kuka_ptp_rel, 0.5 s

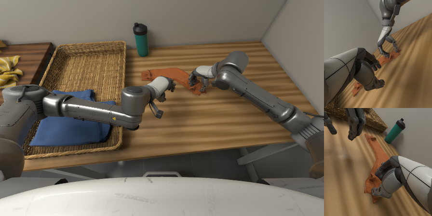R joints 30 47 -39 118 47 -67 16, 596 -180 806, 0 0 -100, 74 67 0, 40, tips 14 23 134, 25 79 135, 6 79 135, -12 79 131. L joints 50 41 -85 129 -7 -65 80, 514 -25 850, 31 -22 -93, -76 53 -38, 38, tips 14 -23 134, 25 -77 135, 7 -78 135, -11 -78 132. Torso joints 677. Base. Head 0 58. Camera 124 -1 1361, 53 0 -85, 0 -100 0

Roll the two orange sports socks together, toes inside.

R: PTP_REL {A1 -0.21, A2 -0.24, A3 -0.23, A4 -0.36, A5 -0.36, A6 0.35, A7 -0.16}
L: GRIP(38.4)
